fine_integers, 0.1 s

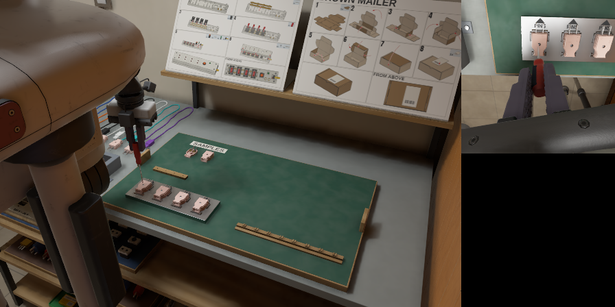R 561 120 971, 0 0 -100, 25 -97 0, 15. Base. Camera -130 -481 1505, 76 37 -54, 43 -90 0
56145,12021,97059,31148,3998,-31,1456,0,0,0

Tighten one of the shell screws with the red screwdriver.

56047,12125,97059,29252,11413,-26,500,-16,9,0
